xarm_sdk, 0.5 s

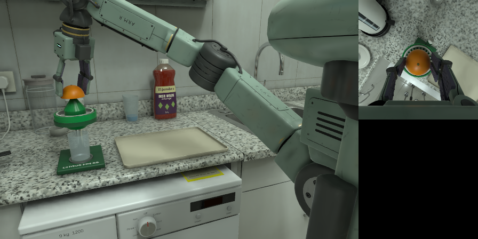R 695 463 1133, 27 21 -94, 61 -79 0, 59. Base. Camera -61 359 1241, 93 -25 -28, -27 -96 -1
arm.set_servo_cartesian([694.6, 463.3, 1133.3, -179.9, -19.7, 37.9])
arm.set_gripper_position(419)
base.move(0.0, 0.0, 0.0)

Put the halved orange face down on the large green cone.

arm.set_servo_cartesian([694.7, 462.9, 1117.2, -179.9, -19.7, 37.9])
arm.set_gripper_position(401)
base.move(-0.2, 0.0, 0.0)
